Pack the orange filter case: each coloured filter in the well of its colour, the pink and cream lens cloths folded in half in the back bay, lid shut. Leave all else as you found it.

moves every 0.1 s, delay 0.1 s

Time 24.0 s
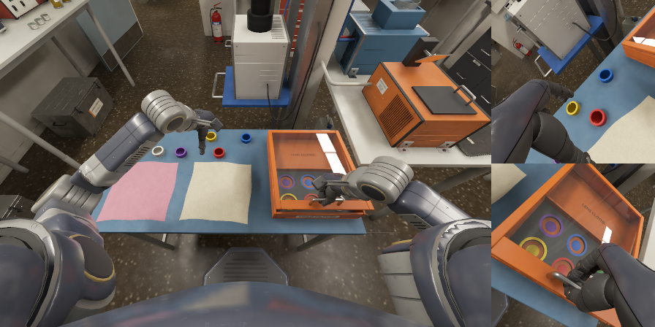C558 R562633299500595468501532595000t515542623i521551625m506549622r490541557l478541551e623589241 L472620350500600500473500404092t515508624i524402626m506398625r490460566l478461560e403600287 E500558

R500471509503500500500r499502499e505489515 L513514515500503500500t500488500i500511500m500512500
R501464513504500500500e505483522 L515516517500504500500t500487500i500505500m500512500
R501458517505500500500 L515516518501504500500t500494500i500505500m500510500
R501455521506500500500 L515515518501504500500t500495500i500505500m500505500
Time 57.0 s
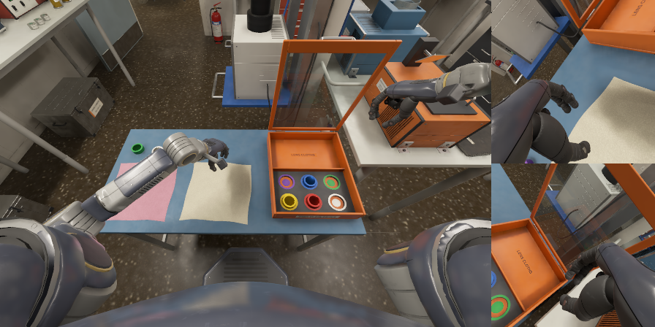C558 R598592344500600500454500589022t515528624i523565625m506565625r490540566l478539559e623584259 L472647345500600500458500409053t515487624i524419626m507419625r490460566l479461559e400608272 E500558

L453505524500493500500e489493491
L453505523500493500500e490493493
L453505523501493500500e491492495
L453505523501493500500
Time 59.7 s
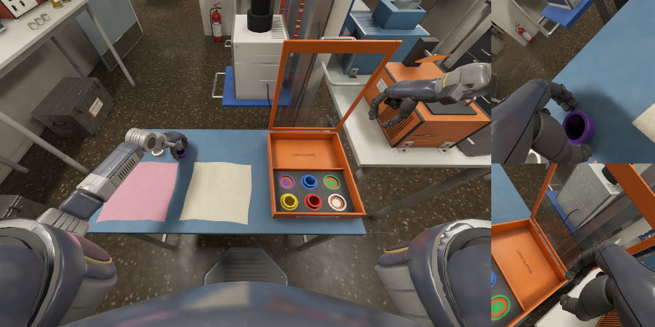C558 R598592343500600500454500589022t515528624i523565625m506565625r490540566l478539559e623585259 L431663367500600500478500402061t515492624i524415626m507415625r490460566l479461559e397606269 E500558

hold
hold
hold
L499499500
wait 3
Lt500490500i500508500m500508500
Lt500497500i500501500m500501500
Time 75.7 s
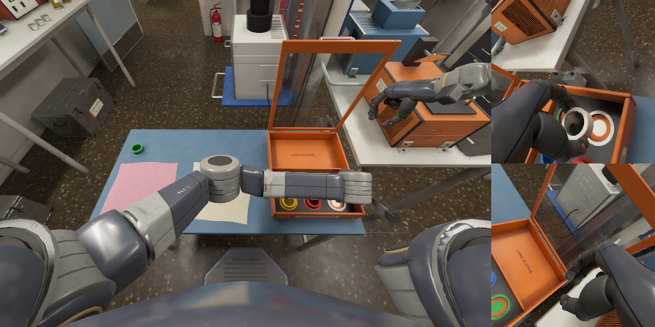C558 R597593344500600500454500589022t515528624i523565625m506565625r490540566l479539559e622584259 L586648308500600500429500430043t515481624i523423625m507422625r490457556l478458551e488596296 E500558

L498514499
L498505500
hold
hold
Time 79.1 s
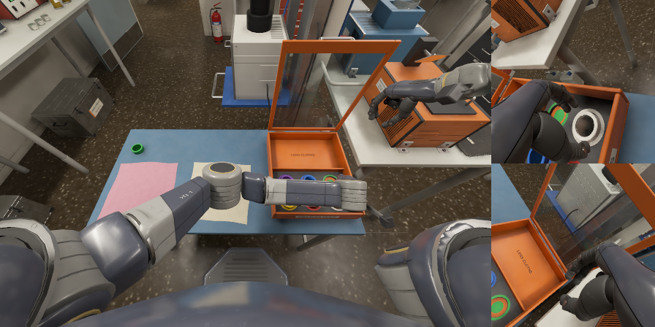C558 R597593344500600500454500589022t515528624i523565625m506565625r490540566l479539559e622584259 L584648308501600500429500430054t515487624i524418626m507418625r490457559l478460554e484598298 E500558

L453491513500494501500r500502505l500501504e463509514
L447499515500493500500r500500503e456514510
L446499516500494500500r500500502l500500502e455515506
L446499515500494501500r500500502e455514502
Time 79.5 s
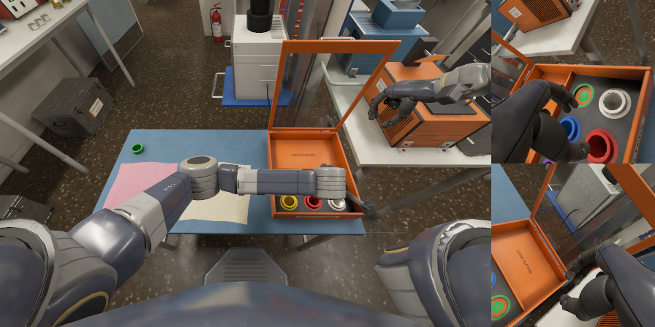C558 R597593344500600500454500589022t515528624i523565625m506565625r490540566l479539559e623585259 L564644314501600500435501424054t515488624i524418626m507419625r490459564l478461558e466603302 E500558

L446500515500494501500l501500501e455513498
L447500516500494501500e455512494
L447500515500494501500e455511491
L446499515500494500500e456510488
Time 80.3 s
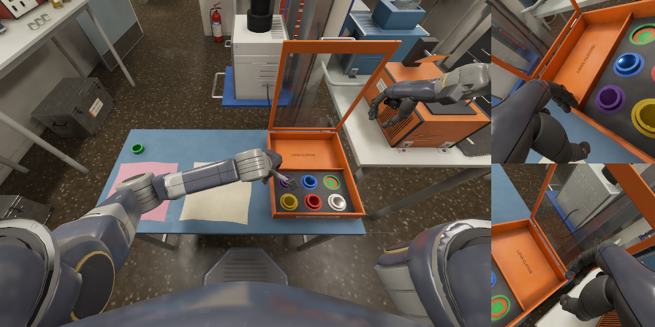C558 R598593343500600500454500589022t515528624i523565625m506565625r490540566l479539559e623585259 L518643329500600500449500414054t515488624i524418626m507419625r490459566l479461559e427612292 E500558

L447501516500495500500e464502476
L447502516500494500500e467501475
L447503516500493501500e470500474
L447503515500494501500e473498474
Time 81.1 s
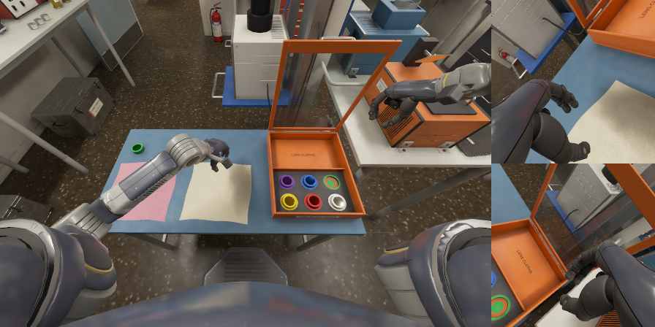C558 R598592344500600500454500589022t515528624i523565625m506565625r490540566l479539559e623584259 L473645343500600500464500407054t515488624i524418626m507419625r490459566l479461559e402611269 E500558

L447504516500494500500e483491483
L447504516500495501500e484489486
L447503515500495501500e487490488
L447503515500494500500e489491490
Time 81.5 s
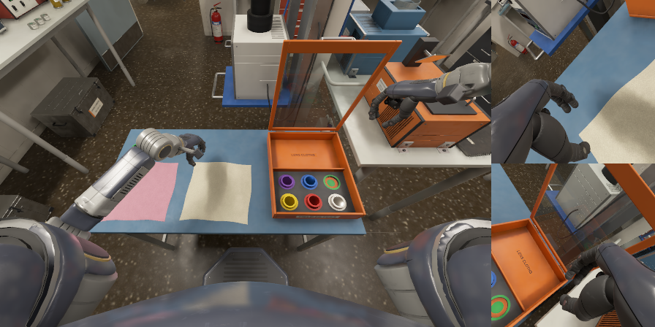C558 R598592344500600500454500589022t515528624i523565625m506565625r490540566l479539559e623585259 L452647350500600500471500404054t515488624i524418626m507419625r490459566l479461559e396608264 E500558

L448503516500494500500e490492493
L448503516501494500500e491491496
L448503515501494500500
L447504515500494500500
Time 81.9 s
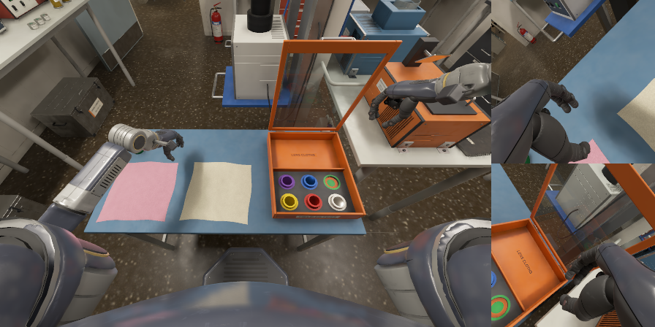C558 R598593344500600500454500589022t515528624i523565625m506565625r490540566l479539559e623585259 L426649358500600500481500402054t515488624i524418626m507419625r490459566l479461559e391603260 E500558

L447504516500494500500
L448503516500495501500e495489508
L449503515500495501500e495488511
L448503515501494500500e497490513
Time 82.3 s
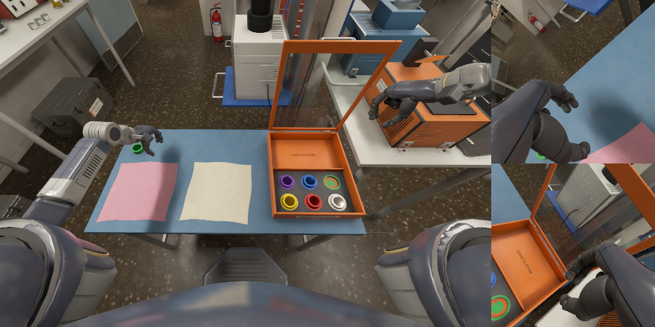C558 R598593344500600500454500589022t515528624i523565625m506565625r490540566l479539559e623585259 L403651365500600499489499401054t515488624i524418626m507419625r490459566l479461559e389599263 E500558

L450503515501494500500e499491515
L458502512500495501500e500491516
L469502509500497501500e501493514
L483500504501498500500
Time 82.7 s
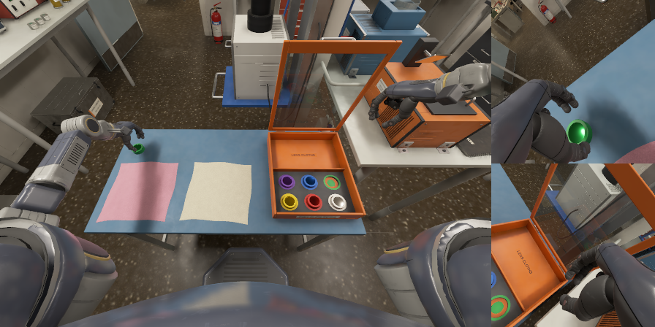C558 R598593343500600500454500589022t515528624i523565625m506565625r490540566l479539559e624585259 L385652371500600499496499400054t515488624i524418626m507419625r490459566l479461559e389596268 E500558

hold
hold
hold
hold
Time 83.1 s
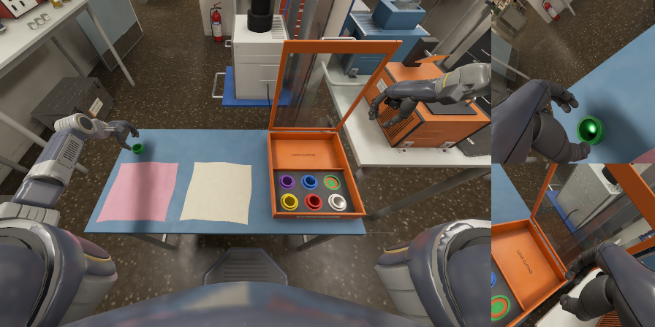C558 R598592343500600500454500589022t515528624i523565625m506565625r490540566l479539559e623585259 L381652372500600500498500400054t515488624i524418626m507419625r490459566l479461559e389595269 E500558

hold
L501500500
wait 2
L500500499t500501500i500499500m500499500
L501505499t500504500i500496500m500496500
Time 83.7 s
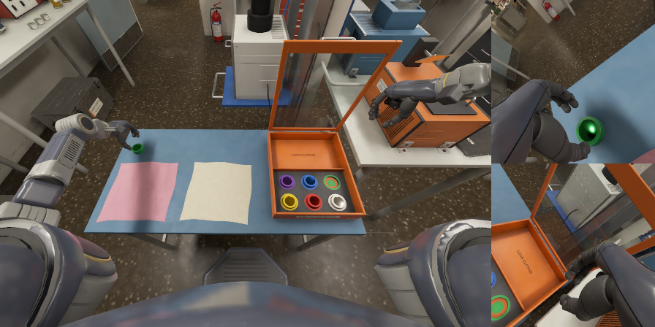C558 R598592343500600500454500589022t515528624i523565625m506565625r490540566l479539559e623585259 L381652372500600500498500400054t515488624i524418626m507419625r490459566l479461559e389595269 E500558

L501511499
L500517500
L500520500
L500518500
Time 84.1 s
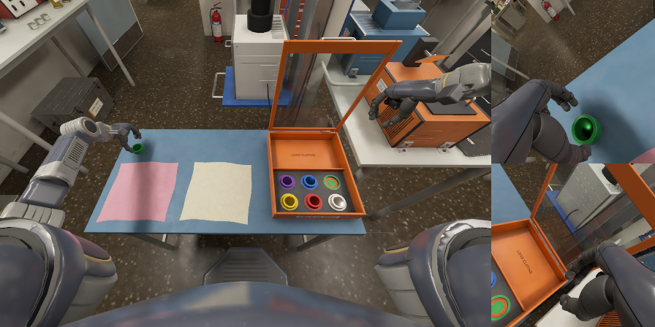C558 R598592343500600500454500589022t515528624i523565625m506565625r490540566l479539559e623585259 L381658373500600500498500400061t515491624i524415626m507415625r490459566l479461559e391598271 E500558

L500514500
L500507499
hold
L500499499
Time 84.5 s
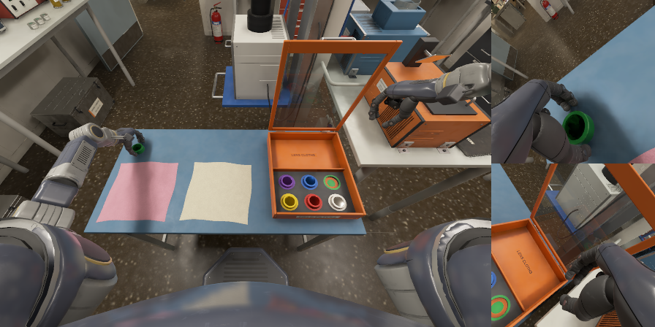C558 R598592343500600500454500589022t515528624i523565625m506565625r490540566l479539559e623585259 L381663373500600500498500400061t515491624i524415626m507415625r490459566l479461559e393600271 E500558

hold
Lt500495500i500504500m500504500
Lt500488500i500511500m500512500
Lt500489500i500511500
Lt500497500i500499500m500499500
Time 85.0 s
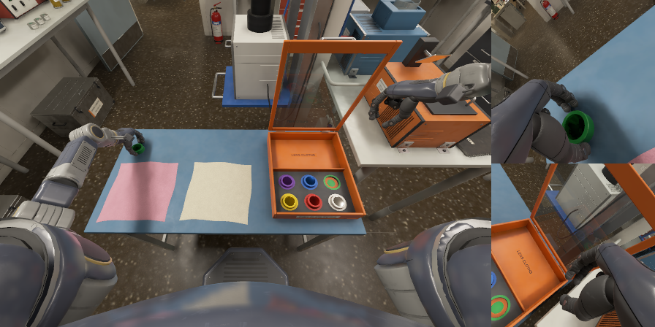C558 R598592343500600500454500589022t515528624i523565625m506565625r490540566l479539559e623585259 L381663373500600500498500400047t515485624i524422626m507422625r490459566l479461559e393600271 E500558

Lt501495499i500497499m500499499r500500498l500500498
Lt501489498i499500499m499502498r500500497
L500497499l501500497
L501487499t500488498i500508499m500509498r500500497
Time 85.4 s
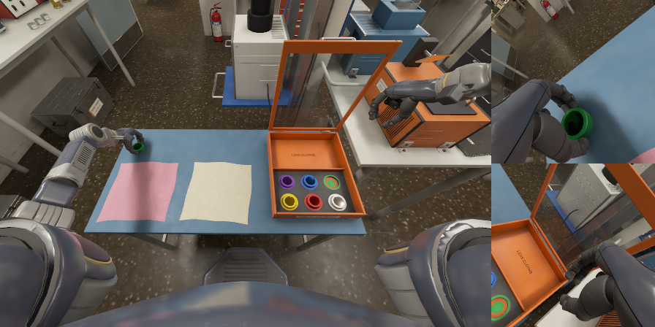C558 R598592343500600500454500589022t515528624i523565625m506565625r490540566l479539559e623585259 L381663373500600500498500400045t516481624i523421625m506421625r490459563l479461558e393599271 E500558

L503477498m500509499r500500497l501499498
L515476496500502500500t500488498l500500498e492492494
L529480493500505500500i499506500r500500497l500500498
L543487490500506500500l500500498
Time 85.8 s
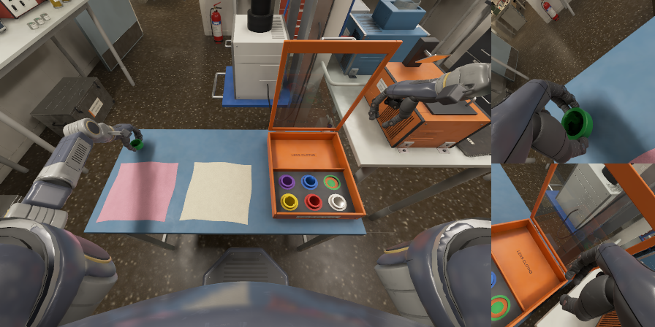C558 R598592343500600500454500589022t515528624i523565625m506565625r490540566l479539559e624585259 L386655372500600500496500400043t515481624i524423625m506422625r490459560l479460555e390597268 E500558

L552492488499507500500r500499497l500499498
L555494488500508500500e502506494
L555495487500508500500e502504496
L555495487500507500500r499499498l500499498e504505500
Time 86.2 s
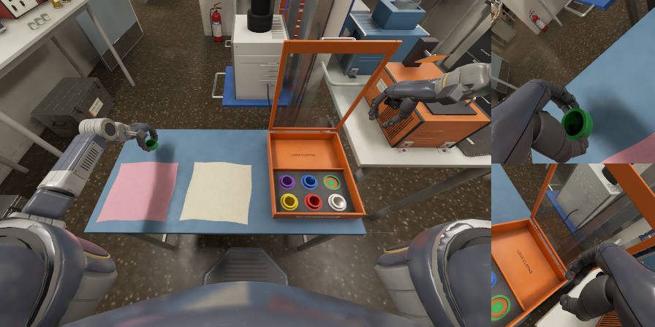C558 R598593343500600500454500589022t515528624i523565625m506565625r490540566l479539559e623585259 L405652368500600500487500401043t515481624i524423625m506422625r490459558l479460553e390600265 E500558

L555494488500507500500e505506504
L556495488500508499500e506506507
L555495488499508499500
L554495487499508500500
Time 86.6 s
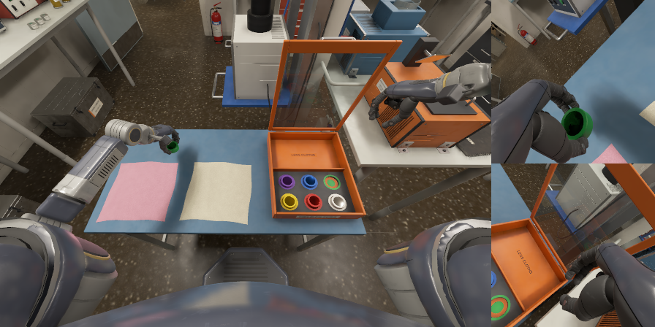C558 R598592343500600500454500589022t515528624i523565625m506565625r490540566l479539559e623584259 L432649362500600500474500403043t515481624i524423625m506422625r490458556l478459551e393603266 E500558

L555494487500508500500
L555494488500508499500e511503517
L555495488500507499500e512502520
L554495487500507500500e515502522
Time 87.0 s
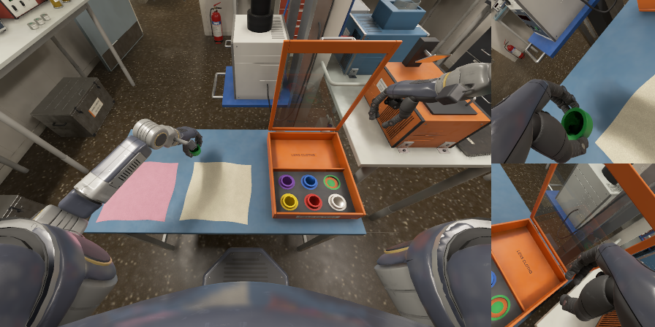C558 R598593343500600500454500589022t515528624i523565625m506565625r490540566l479539559e623585259 L456647357500600500463500407043t515481624i524423625m506422625r490458556l478459551e398605273 E500558

L555494487500508500500e518502524
L555494488500508500500e520501526
L554495488500508499500e522501527
L554495487500508499500e525500527
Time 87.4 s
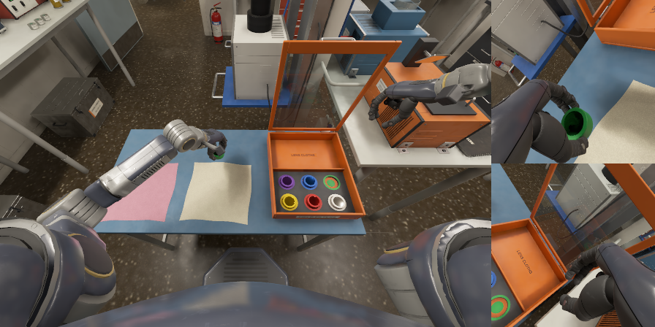C558 R598593343500600500454500589022t515528624i523565625m506565625r490540566l479539559e623585259 L481645352500600499452499412043t515481624i524423625m506422625r490458556l478459551e406606284 E500558

L554494487501508500500e528498528
L554495488501508500500e531496528
L554496488500508500500e533495526
L554496487500507499500e536495524
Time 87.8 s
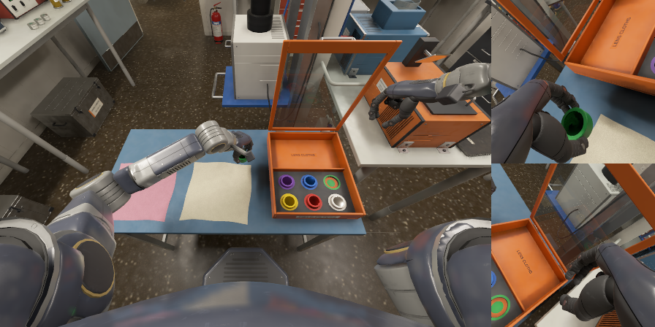C558 R598593343500600500454500589022t515528624i523565625m506565625r490540566l479539559e623584259 L505643346500600500442500419043t515481624i524423625m506422625r490458556l478459551e420604296 E500558

L554497487500507499500e538495522
L554499487501507499500e541494520
L554499487501507499500e543492517
L554499487500507499500e544491514
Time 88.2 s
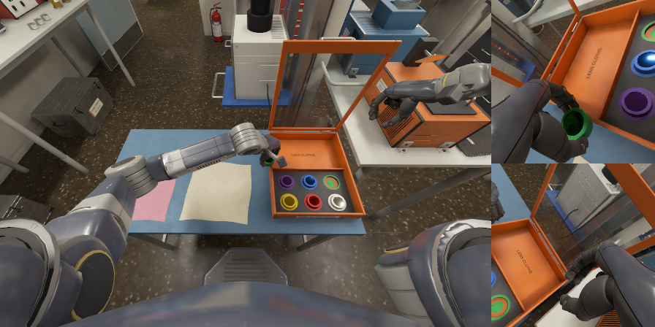C558 R598593343500600500454500589022t515528624i523565625m506565625r490540566l479539559e623584259 L529643341500600500433500425043t515481624i524423625m506422625r490458556l478459551e437601305 E500558

L554499488500508500500t499487498m501508498r500499500e546489512
L554499487501508500500e547489508
L554498487501507499500e548488504
L554499487500507499500e549487500
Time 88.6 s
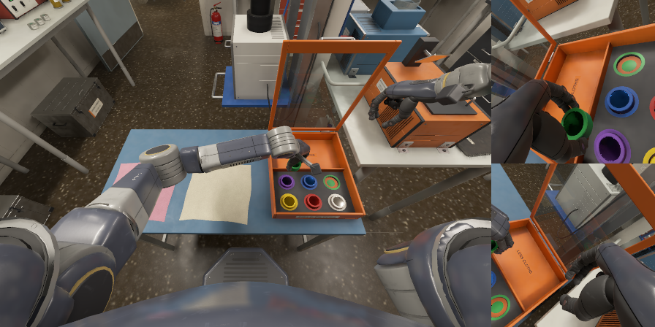C558 R597593343500600500454500589022t515528624i523565625m506565625r490540566l479539559e623585259 L550643337499600500426499433043t514481624i524423625m507422625r490457556l478459551e453598308 E500558

L554499488500508499500e550486496
L553499488501508499500e550485492
L550500488501508499500
L539509491501506499500t502487498
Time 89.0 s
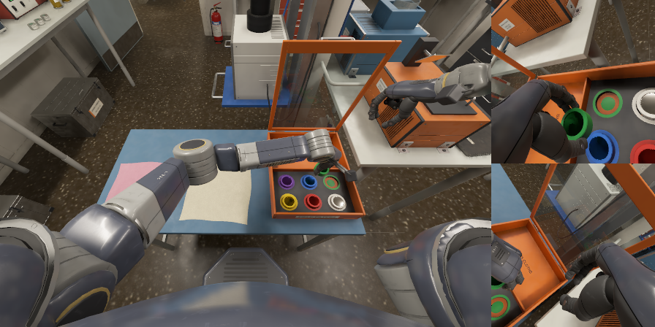C558 R597593343500600500454500589022t515528624i523565625m506565625r490540566l479539559e623585259 L578643331500600500418500443043t514481624i524423625m507422625r490457556l478459551e480590305 E500558

L525518494
L510523497500501499500
L500522500
L497513501
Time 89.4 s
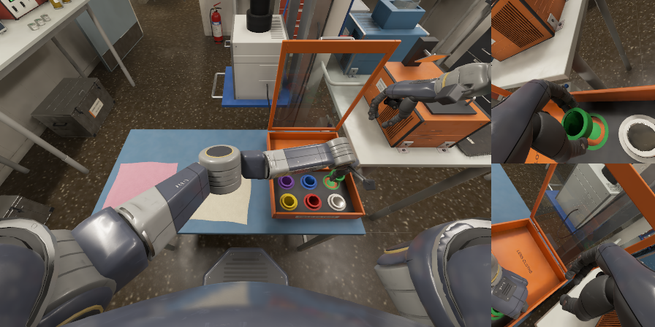C558 R597593343500600500454500589022t515528624i523565625m506565625r490540566l479539559e622584259 L587651329500600499416500447043t515481624i524423625m507422625r490457556l478459551e488591300 E500558

hold
hold
hold
hold
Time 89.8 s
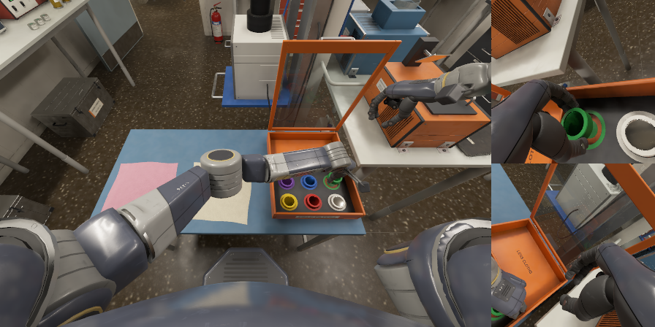C558 R597593343500600500454500589022t515528624i523565625m506565625r490540566l479539559e623584259 L587653329500600500416500446043t515481624i524423625m507422625r490457556l478459551e488591299 E500558

L498499499
L497499499
hold
hold
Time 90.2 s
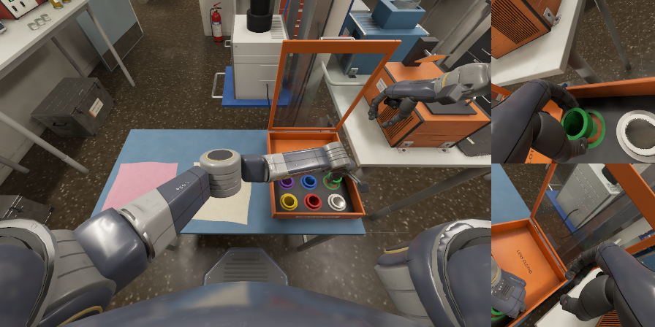C558 R597593343500600500454500589022t515528624i523565625m506565625r490540566l479539559e623585259 L587653329500600500416500446043t515481624i524423625m507422625r490457556l478459551e487592300 E500558

hold
L500504496
L500509494
L499511495
L499510498
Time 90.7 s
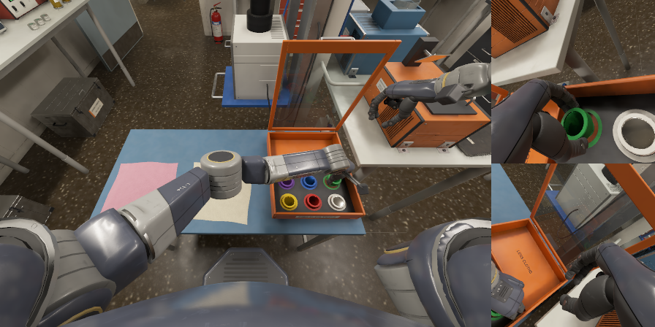C558 R597593343500600500454500589022t515528624i523565625m506565625r490540566l479539559e623585259 L587656327500600500415500447043t515481624i524423625m507422625r490457556l478459551e488593298 E500558

L499508499
L499505499
L498502499
Lt502486498m499507499
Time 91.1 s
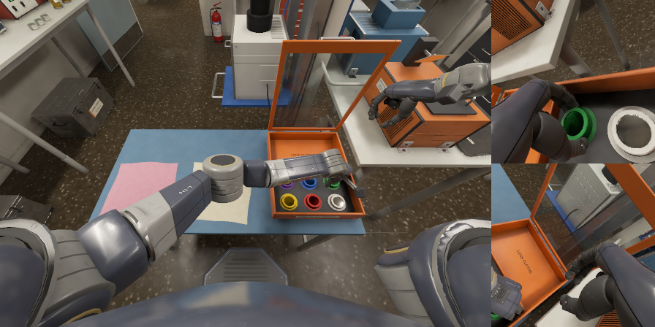C558 R597593343500600500454500589022t515528624i523565625m506565625r490540566l479539559e623585259 L587659328501600500416500446043t515481624i524424625m507422625r490457556l478459551e489594298 E500558

hold
hold
L499501498t501494499i499503499m500504499
Lt500501500i500501500m501500500
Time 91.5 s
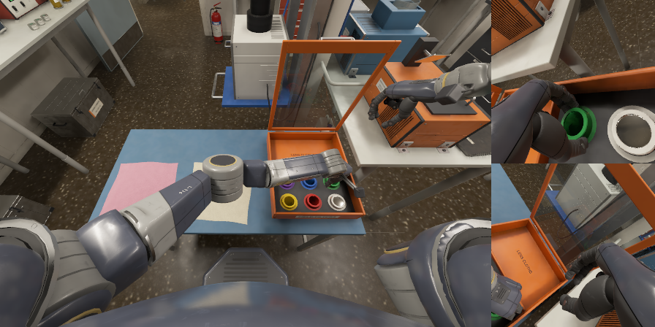C558 R597593344500600500454500589022t515528624i523565625m506565625r490540566l479539559e623585259 L587659328501600500416500446043t515481624i524423625m506422625r490457556l478459551e489594298 E500558

Lt500502500i500499500m501499500
Lt500503500i500497500m500497500
Lt500504500i500496500m500496500
hold
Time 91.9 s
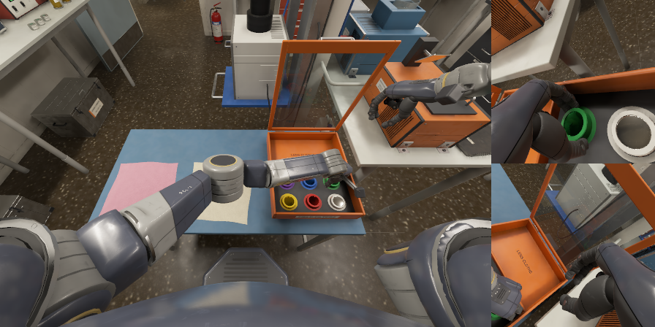C558 R597593344500600500454500589022t515528624i523565625m506565625r490540566l479539559e623585259 L587659328500600500416500446048t514483624i524421625m506419625r490457556l478459551e489594298 E500558

Lt500504500i500497500
Lm500497500
R498503497 L499494499t501503500
R497509494500501500500 L499482499t501503500
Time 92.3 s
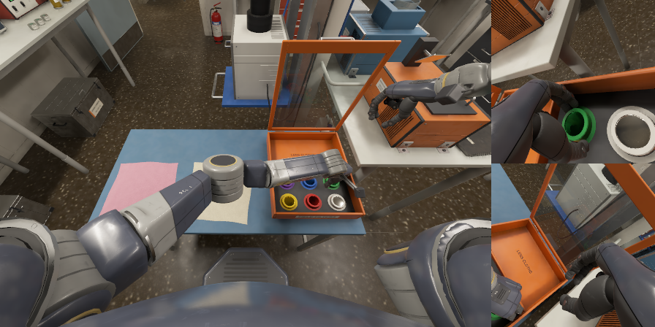C558 R597593343500600500454500589022t515528624i523565625m506565625r490540566l479539559e623585259 L587659327500600500416500446054t515486624i524418625m506417625r490457556l478459551e489594298 E500558

R494516491 L495469499i500501500m500501500r500501502l500501501e492489513
R490521488500501500500 L487462499m500502500r500503503l501502505
R483521490500502500500 L472468500m500502500r500502506l500501504
R475519495500503500500 L456483501500501501500r500501504l500501503
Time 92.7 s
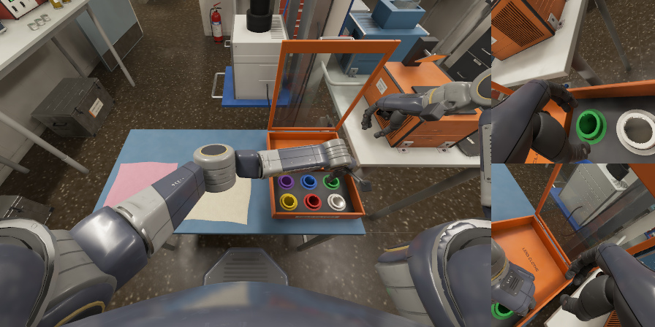C558 R593602339500600500456500590022t515528624i523565625m506565625r490540566l479539559e620592254 L581645328501600500416501446055t515488624i524418625m506418625r490460560l478460554e480591305 E500558

R468518499500503500500 L446494501m500501500l500500502
R462517501500503500500e493510505 L443498501500501500500r500500502e446514508
R459516502500503500500 L443499500500502500500r500500502l501500502e446512504
R459516502 L444500500r500500502e448512498
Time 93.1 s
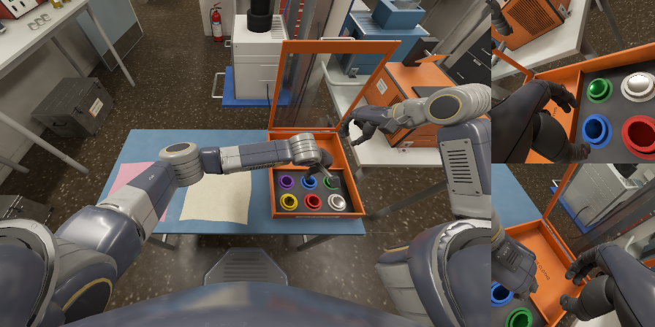C558 R578610340500600500460500592022t515528624i523565625m506565625r490540566l479539559e617598256 L558643328501600501415501448054t515488624i524419625m506419625r490460563l478461557e456597308 E500558

R459516502500502500500 L444500500499501501500r500500502l501500502e449512493
R459516502500503500500 L443499501499501501500r500500502e449510489
R459516502500503500500 L443499501r500500502l500500502e450509485
R459516502501503500500 L443499500500502501500e451507482
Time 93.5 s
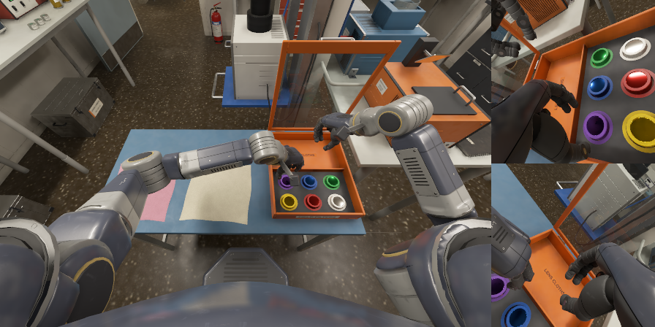C558 R560618341500600499464500593022t515528624i523565625m506565625r490540566l479539559e613602263 L534643329500600500414500449054t515488624i524419625m506419625r490460565l479461559e434602303 E500558

R459516503501503500500 L444500500e452505479
R459516502500503500500 L444500500e454503475
R459516502500503500500 L444499500499499500500e456501471
R459515501500503500500 L444500499499498500500e458500467
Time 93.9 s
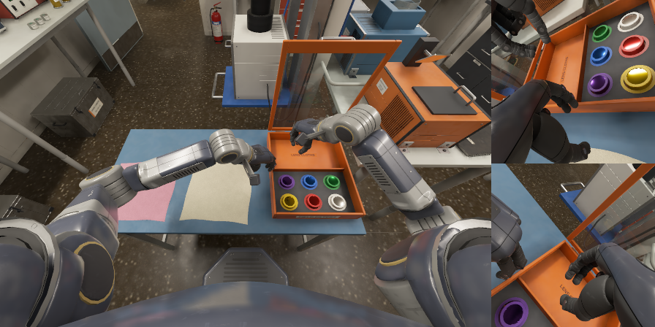C558 R542625343500600500468500595022t515528624i523565625m506565625r490540566l479539559e606605272 L510642329500600500414500449054t515488624i524419625m506419625r490460566l478461560e413604292 E500558

R458514499500503500500 L444500498500496500500e461499464
R458513497 L444500497500495501500
R458511496500502500500 L444500497499495501500
R458509494500503500500 L444500497499496501500
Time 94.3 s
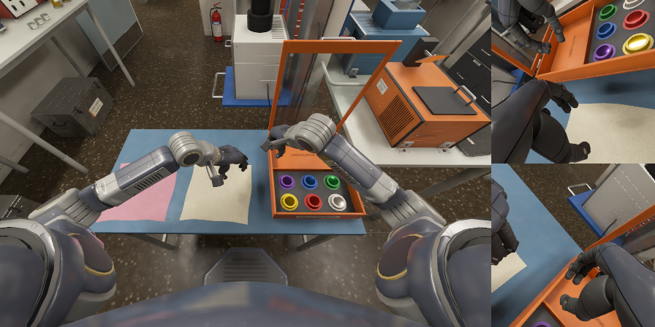C558 R524631342500600499472501596022t515528624i523565625m506565625r490540566l479539559e596608282 L485642329500600500417500444054t515488624i524419625m506419625r490460566l478461560e397603275 E500558

R458508492501504500500 L444500498500496501500
R457507491501503500500e471501522 L445500498500495500500e478488459
R458506491500503500500e470498522 L445500498500493500500e482488460
R458506491500503500500e467499520 L445500498500491501500e487490461
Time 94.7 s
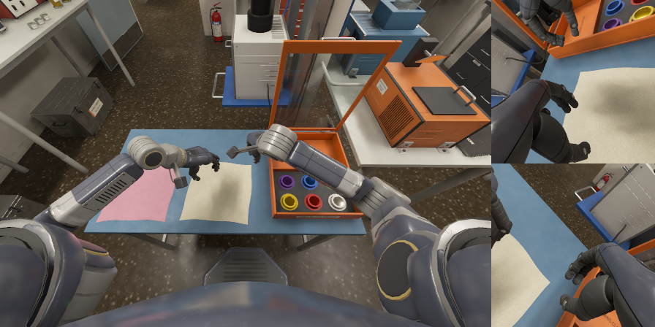C558 R505634339500600500477501597022t515528624i523565625m506565625r490540566l479539559e583609292 L461643328501600500422501437054t515488624i524419625m506419625r490460566l478461560e388599256 E500558

R458507491500503500500e465499518 L445501499499488501500e492493463
R458507491e464498516 L445501499499484500500e496495464
R458506491501502501500e463497514 L446501500500482500500e499496467
R459506490501503501500e462496512 L447502500500482501500e501497471
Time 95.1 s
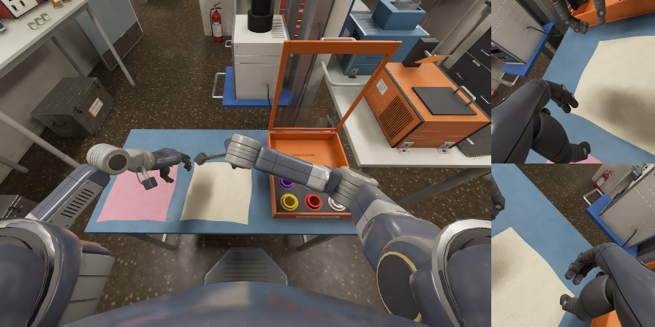C558 R486638336500600500480500598022t515528624i523565625m506565625r490540566l479539559e567608299 L437643328501600500438500421054t515488624i524419625m506419625r490460566l478461560e386597239 E500558

R459506491500503500500e461495510 L447502500500482501500e502498476
R459507491500503500500e460494507 L448501500500481500500e502498479
R460508491500503501500e461493504 L452501500500481500500
R461508491500503501500 L460502500500482501500
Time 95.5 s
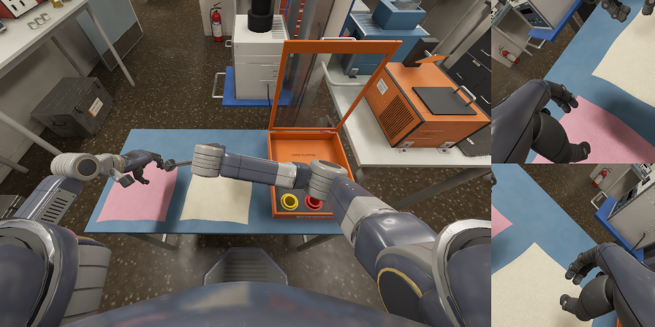C558 R468641332500600499485501599022t515528624i523565625m506565625r490540566l479539559e550606303 L414644328501600500463500407054t515488624i524419625m506419625r490460566l478461560e387596229 E500558

R463511492500503501500 L465508499500484501500
R465515493501502500500 L463516499500487500500
R467517494501502500500 L465520500500489500500
R469519494500502501500 L473520500500489501500
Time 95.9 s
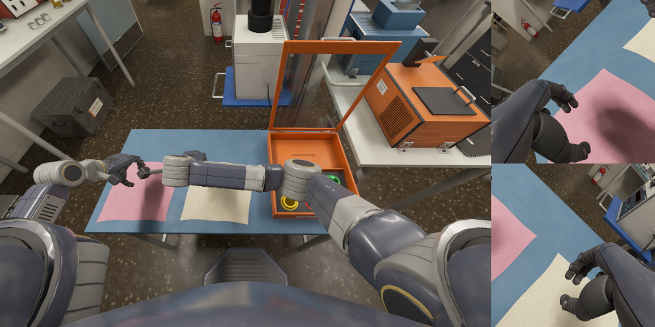C558 R452647329501600500489500599022t515528624i523565625m506565625r490540566l479539559e534603301 L398651329501600500483500401054t515488624i524419625m506419625r490460566l478461560e390599226 E500558

R473519495500502501500 L483515499500492501500
R479515496 L494506499
R486509497501501501500 L500500499
R495504498
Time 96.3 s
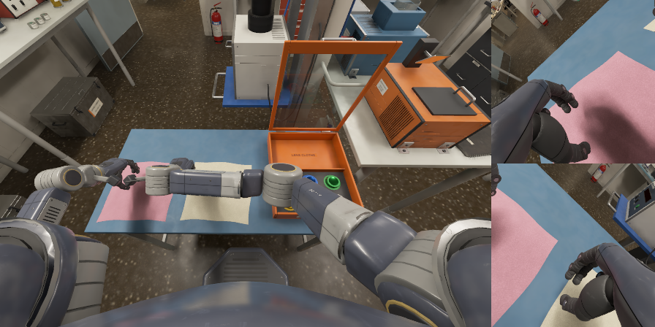C558 R442654328500600500491500600022t515528624i523565625m506565625r490540566l479539559e524602297 L393655329500600500490500400054t515488624i524419625m506419625r490460566l478461560e391601226 E500558

hold
hold
hold
hold
R502500500 L502499499
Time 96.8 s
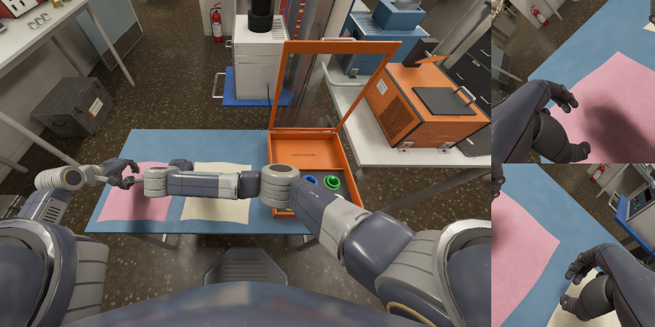C558 R442655328500600500492500600022t515528624i523565625m506565625r490540566l479539559e524602297 L393655329500600500490500400054t515488624i524419625m506419625r490460566l478461560e391601225 E500558

Re500497503 L503499499
hold
hold
hold
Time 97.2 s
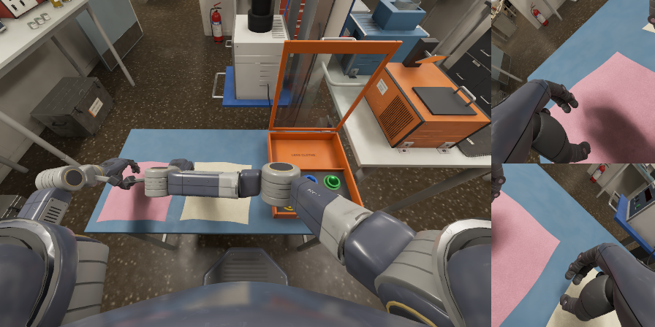C558 R442655328500600500492500600022t515528624i523565625m506565625r490540566l479539559e524601298 L394655329500600499490500400054t515488624i524419625m506419625r490460566l478461560e391601225 E500558

B499503500
B497513499
L500499499 B494527498
B492536497
